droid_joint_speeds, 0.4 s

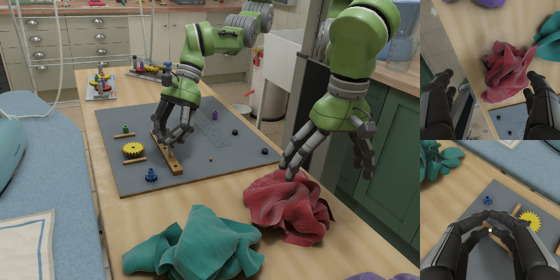R joints -42 23 48 31 20 -78 116, 600 257 76, 46 36 -81, 62 -78 0, 0, tips 18 -8 147, 18 5 146, -18 10 147, -18 -10 147. L joints 49 -6 96 21 123 144 -125, 377 536 122, 0 0 -100, 95 -32 0, 126, tips 18 74 147, 18 -74 147, -18 -74 147, -18 74 147. Torso joints 704. Base. Camera 787 893 454, -37 -79 -49, -91 40 4

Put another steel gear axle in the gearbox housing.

[0.00, -0.01, 0.08, 0.01, 0.04, -0.10, 0.03, 1.00, 0.000, -0.003, 0.001, 0.000, 0.003, 0.000, 0.000, 0.000, 0.000, 0.000, 0.000, 0.000, 0.00, 0.00, 0.00, 0.00, 0.00, 0.00, 0.00, 0.00, 0.000, 0.000, 0.000, 0.000, 0.000, 0.000, 0.000, 0.000, 0.000, 0.000, 0.000, 0.000, 0.000, 0.000, 0.000, 0.000]
